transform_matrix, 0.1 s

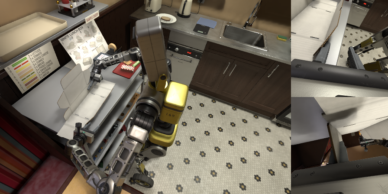R 546 -71 49, 0 93 -37, -100 0 0, 2. L 356 190 39, 0 -90 -44, -100 0 0, 50. Base. Camera -33 612 938, 14 -64 -75, -95 -30 9
right matrix: -0.002 -1.000 0.004 0.546 -0.370 0.004 0.929 -0.071 -0.929 0.001 -0.370 0.049; gripper: 0.002
left matrix: -0.003 -1.000 -0.002 0.356 -0.439 0.004 -0.898 0.190 0.898 -0.002 -0.439 0.039; gripper: 0.050
base: 0.000 0.000 0.000

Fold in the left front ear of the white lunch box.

right matrix: -0.001 -1.000 0.001 0.545 -0.376 0.001 0.926 -0.072 -0.926 0.001 -0.376 0.045; gripper: 0.000
left matrix: -0.001 -1.000 -0.003 0.389 -0.445 0.003 -0.895 0.173 0.895 0.001 -0.445 0.046; gripper: 0.069
